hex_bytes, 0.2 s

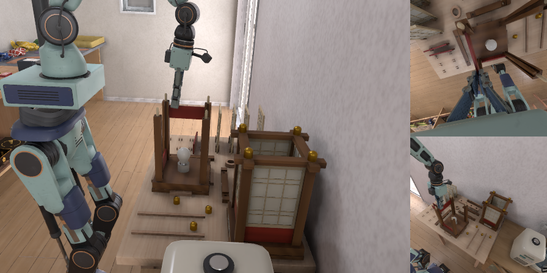R -84 346 1037, -13 99 2, -5 1 -100, 5. Base. Camera 601, 2 41 91, 100 -4 0

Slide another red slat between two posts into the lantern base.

83E8009FA800800800FFF800800800
